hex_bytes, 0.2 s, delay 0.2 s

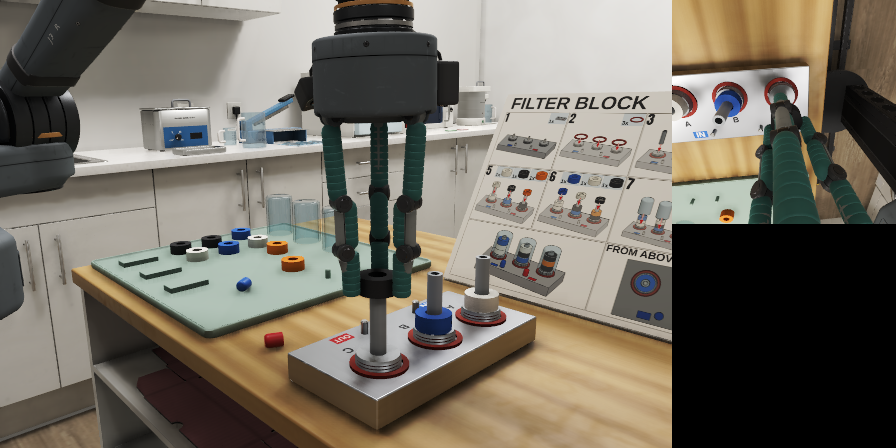R 33 153 469, 1 100 0, -15 0 -99, 33. Base. Camera 267, 0 22 98, 100 2 0

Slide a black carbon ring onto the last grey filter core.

7FF7FD825800800800C53800800800
